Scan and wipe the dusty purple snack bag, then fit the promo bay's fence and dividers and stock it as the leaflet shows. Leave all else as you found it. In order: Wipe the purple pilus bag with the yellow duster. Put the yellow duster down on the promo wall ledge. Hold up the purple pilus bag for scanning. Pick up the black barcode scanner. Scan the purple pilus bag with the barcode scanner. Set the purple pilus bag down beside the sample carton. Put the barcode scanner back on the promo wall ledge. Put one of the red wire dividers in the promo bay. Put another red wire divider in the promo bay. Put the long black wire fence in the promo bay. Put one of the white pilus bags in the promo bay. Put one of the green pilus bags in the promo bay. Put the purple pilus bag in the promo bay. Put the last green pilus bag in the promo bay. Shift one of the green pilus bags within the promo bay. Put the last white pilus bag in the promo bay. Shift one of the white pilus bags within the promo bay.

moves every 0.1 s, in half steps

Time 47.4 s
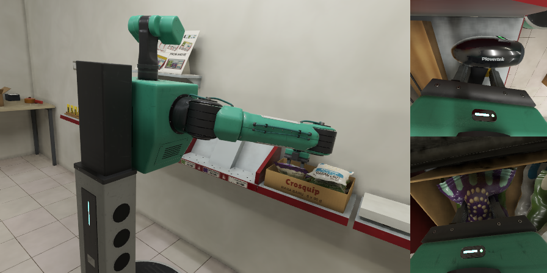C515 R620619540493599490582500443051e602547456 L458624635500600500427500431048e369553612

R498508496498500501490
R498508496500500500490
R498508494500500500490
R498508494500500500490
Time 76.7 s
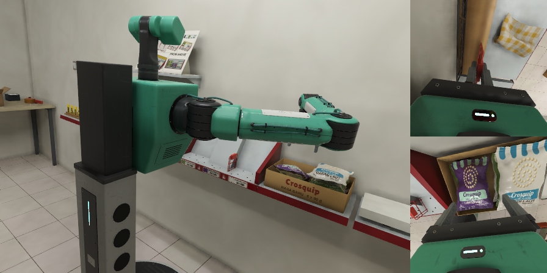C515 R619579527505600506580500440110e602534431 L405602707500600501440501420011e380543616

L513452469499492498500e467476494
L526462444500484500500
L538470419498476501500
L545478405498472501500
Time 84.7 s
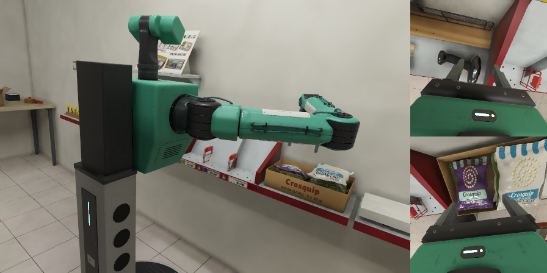C515 R619579526505600506580500440110e602533431 L469588637523592531580500440068e366537612

L437506587514500488500
L437508589515500489500
L438510591517500489500
L442510589517500489500
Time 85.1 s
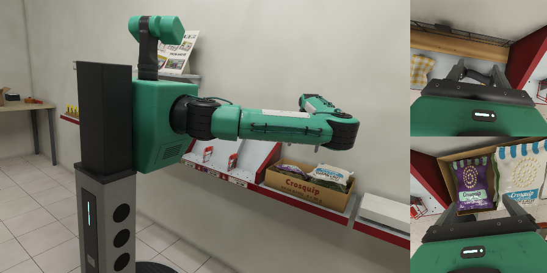C515 R619579526505600507580500440110e602534431 L458590654530587540580500440068e352539605

L442512589515500489500
L442514589513498490500e473500483
L448520589511498491500e482500488
L455526584508500492500
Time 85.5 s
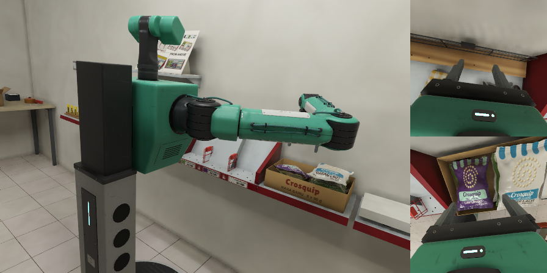C515 R619578526505600507580500440110e602534431 L444595676536580549580500440068e345540601

L469528565
L483522544502500499500
L497516523
L502512510
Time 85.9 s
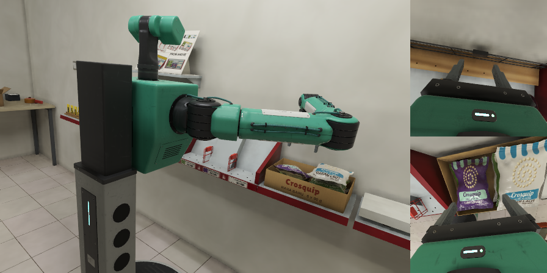C515 R619579526505600506580500440110e602534431 L441600685537579549580500440068e347541602

hold
L500500500
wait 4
L501496497
L502496495
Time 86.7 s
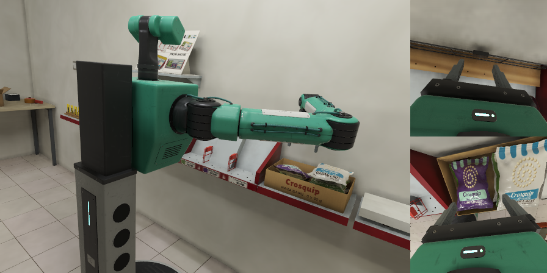C515 R619579526505600506580500440110e602534431 L441600685537579549580500440068e347542602

hold
hold
hold
L507514506
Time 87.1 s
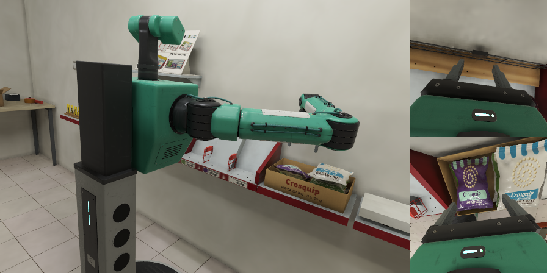C515 R619579526505600506580500440110e602534431 L442600685537579549580500440068e347542602

L517530515
L520536518
L518534518
L515530515501500497500
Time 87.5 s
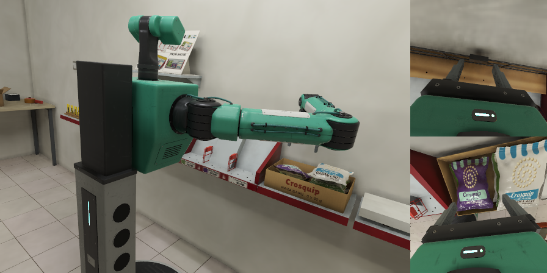C515 R619579526505600506580500441110e602534431 L446608689537579549580500440068e353545605

L510524513
L505512507
L501502502
hold
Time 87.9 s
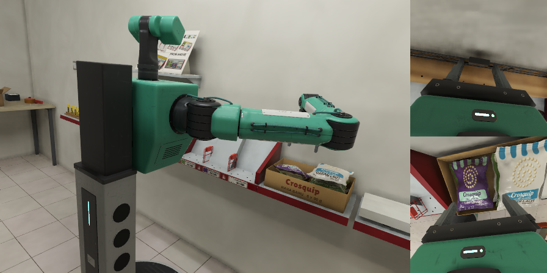C515 R619579526505600506580500440110e602534431 L447611691537578549580500440068e355546606

L499498498500500500460
L499498498500500500460
L499498498500500500460
L501496497500500500460
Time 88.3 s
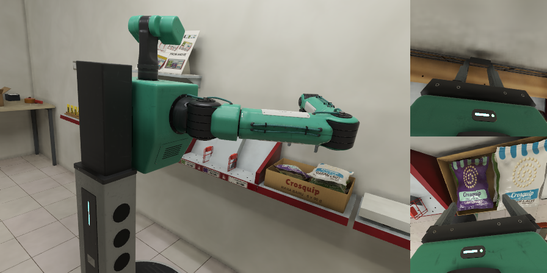C515 R619579526505600506580500440110e602534431 L447611691537579550580500440043e355546606

L503496497500500500490
L503496497500500500490
L503496497500500500490
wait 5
L503480497
L502464495e501488502
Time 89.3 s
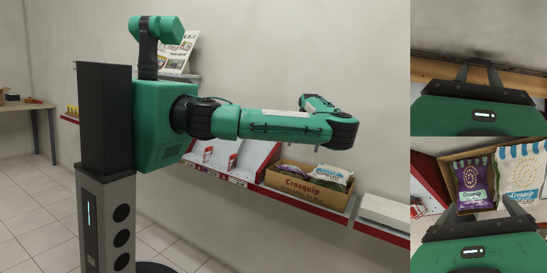C515 R619579526505600506580500440110e602534431 L447610691537579549580500440043e355546606

L500452494e496482500
L495448489e490484496
L483440475e472482486
L469432457
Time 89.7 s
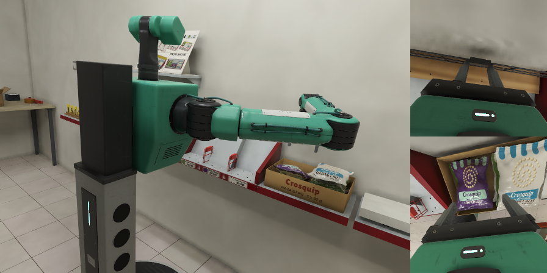C515 R619579526505600506580500440110e602534431 L446600689537579549580500440043e352542605

L452436437
L445444425
L441460416502500499500
L443470411
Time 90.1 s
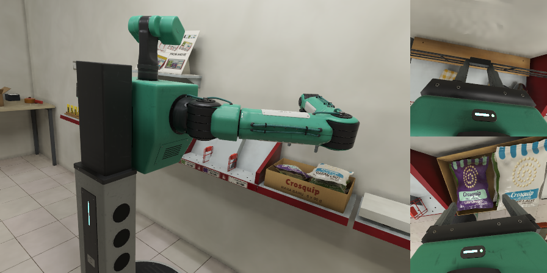C515 R619578526505600506580500440110e602534431 L435588674537578550580500440043e337538594

L457478403
L479480398
L517484400
L549490408
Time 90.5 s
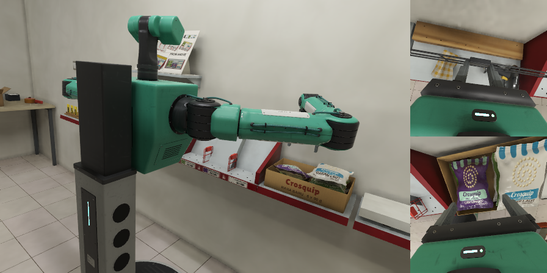C515 R619578526505600506580500440110e602534431 L431584653537578550580500440043e327536584

L573494420
L584496426501500497500
L586496432e559504558
L586496432
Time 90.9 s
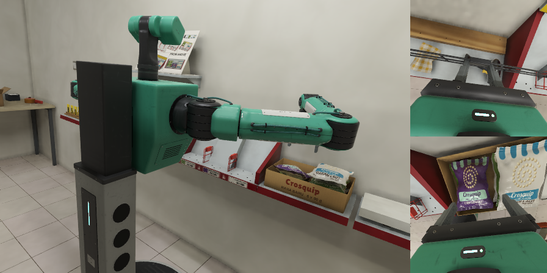C515 R619579526505600506580500441110e602534431 L448584637538578551581500441043e335538593

L586494432
L588498431
L589498433
L586498432
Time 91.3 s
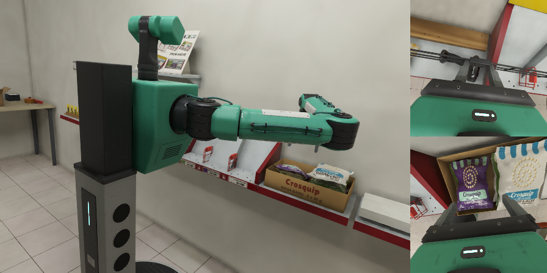C515 R619579526505600506580500440110e602534431 L467584623538577551580500441043e354540606

L585496432501502497500e611508549
L585496432e615506543
L583496429e626506537
L582498427
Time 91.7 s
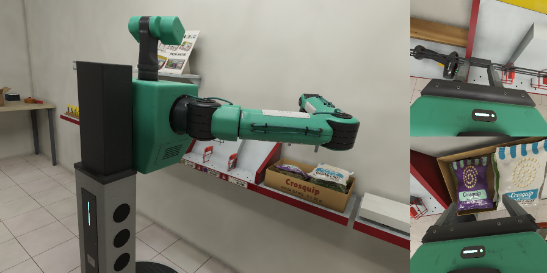C515 R619578526505600506580500440110e602534431 L483583611539577551580499440043e378542616

L577500425
L575498421
L569500417e632508499
L566502414e627506493
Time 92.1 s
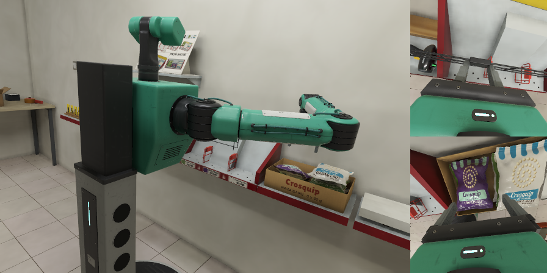C515 R619579526505600506580500440110e602534431 L501584595539577551580499440043e406544619

L563502411501500497500e624510485
L557506409e624514475
L555510412e613514470
L549518419
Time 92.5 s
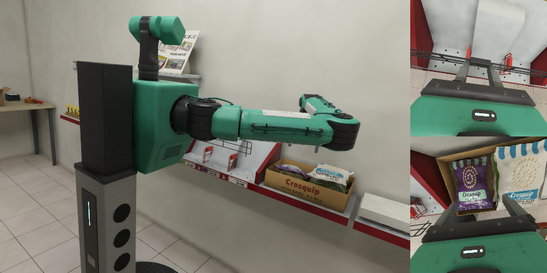C515 R620579526505600506580500440110e602534431 L514585576539576551580499441043e432546614

L533538445
L517556473
L505566496
L501566502e497536493
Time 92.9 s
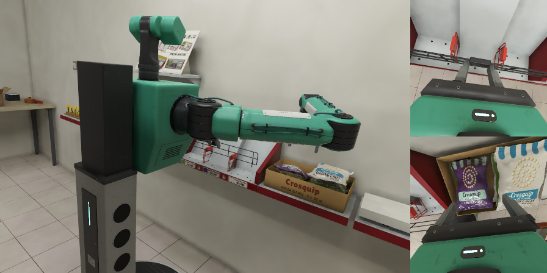C515 R619579526505600506580500440110e602534431 L521597566539576551580499440043e441554610

L499556503e496526495
L500544500e500520494
L497530499
L497518499
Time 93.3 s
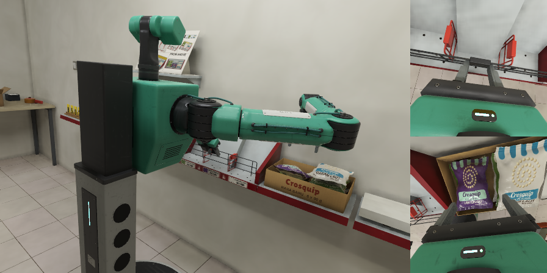C515 R620579526505600507580500440110e602534431 L522607566540576551580499440043e440559609

L496508502
hold
hold
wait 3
L496498500
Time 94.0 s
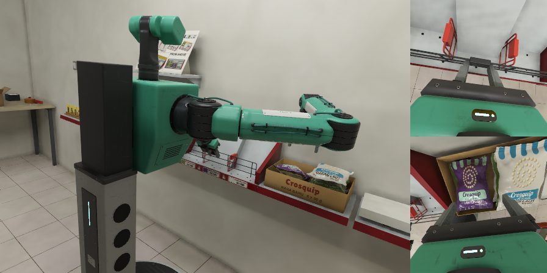C515 R620579526505600506580500440110e602534431 L522609567539576551580499440043e440560609

hold
L496498500
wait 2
L498504501503500501500
L501512502
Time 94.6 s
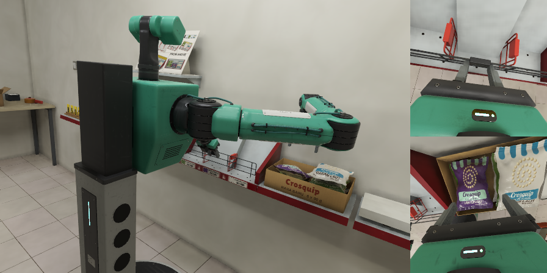C515 R620579526505600507580500440110e602534431 L522609567539576551580499440043e440560609

L500516500
L499518498
L499520498
L497520499
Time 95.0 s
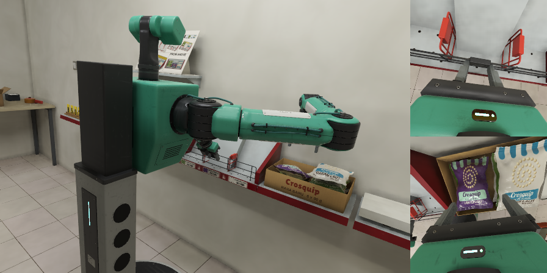C515 R620579526505600506580500440110e602534431 L522613567539576552580500440043e440563608

L497520499e501506497
L497518499
L498508501500498500500
L496502500
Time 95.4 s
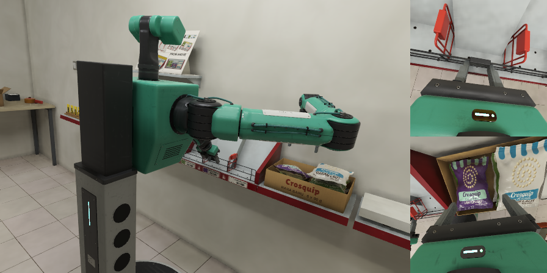C515 R619579526505600507580500440110e602534431 L522617567539576552580500440043e440564608

hold
hold
E492506
E473522
E451539
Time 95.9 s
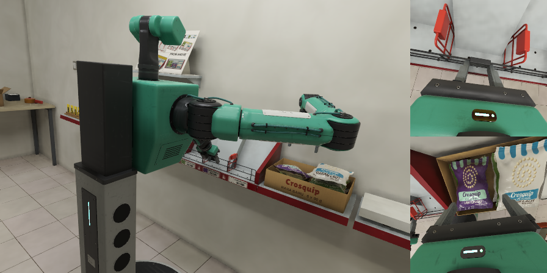C515 R619579526505600507580500440110e602534431 L522617567539576552580500440043e440564608

E442547
E454537
hold
hold
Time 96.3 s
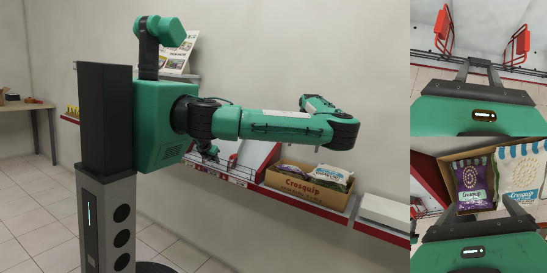C515 R619579526505600507580500440110e602534431 L522617567539576552580500440043e440564608

hold
hold
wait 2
R517498490497500502500 L496502501498500501525
R542498476494500505500
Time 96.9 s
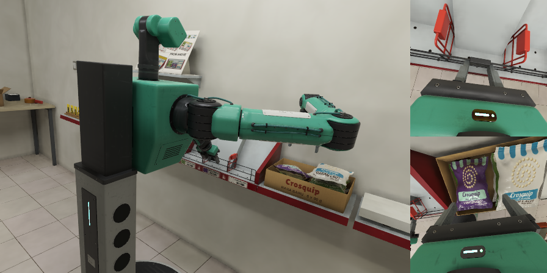C515 R621579525504600506580500441110e602534431 L522617567539576552580500440043e440564608

R568500464490500507500 L497504500
R586500455487500510500 L498498497
R591498452486500511500 L490480487
R590498453484500509500 L478460477
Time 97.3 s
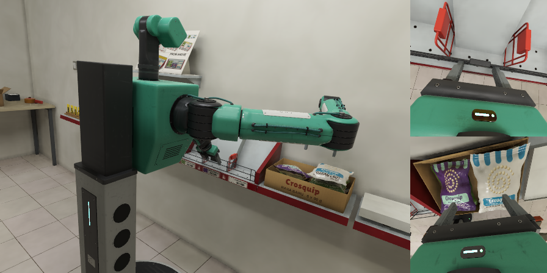C515 R636579518498600499580501441110e603534433 L522617567539576552580500440068e440564608

R571498462488500507500e503490538 L463440470e508478501
R547496472491500504500 L454430475498500501500e500470507
R524494485 L444436509495500504500e464464522
R508496494497500500500 L439448548492498506500e424464535
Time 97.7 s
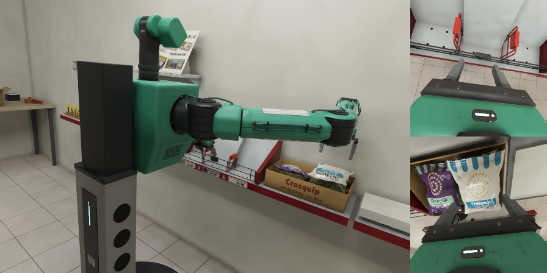C515 R650579511492599491580501441110e603532438 L513603563538578550580500440068e437558610

L435458573490498507500e396462538
L436462578490500507500e385460533
L437464580490500507500e382458526
L436464578492500509500
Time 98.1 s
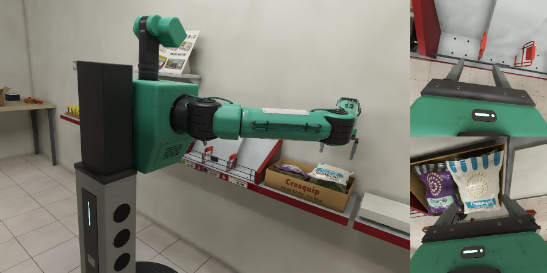C515 R650579511492599490580500441110e603532438 L501596577534582545580499440068e413549618

L433466577492500509500
L430472577490500507500
L426478575490500507500
L422482573490500507476e384474482
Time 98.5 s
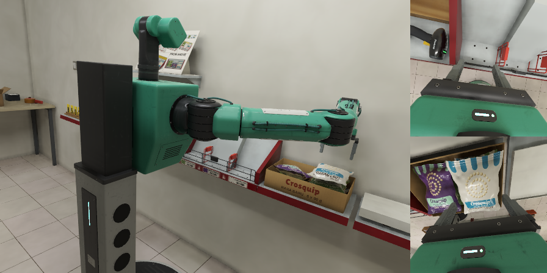C515 R651579511492599490580500441110e603532438 L485589595529588539580500440068e387544617

L420488570490500507500e386478475
L416492568490500507500e389482468
L412500563490500507500
L410504560490500507500
